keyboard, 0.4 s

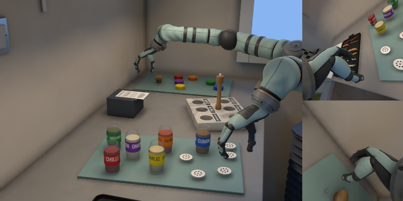R -32 448 1635, 0 100 0, -99 0 16, 50, tips 13 8 105, 20 71 105, 5 70 105. L 197 393 729, 0 100 0, 93 0 36, 55, tips 12 -5 104, 20 -73 106, 5 -73 105. Base. Camera 530, 0 35 94, 100 1 0

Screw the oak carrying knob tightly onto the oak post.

R> d12 r2 w3 e12 L> x1
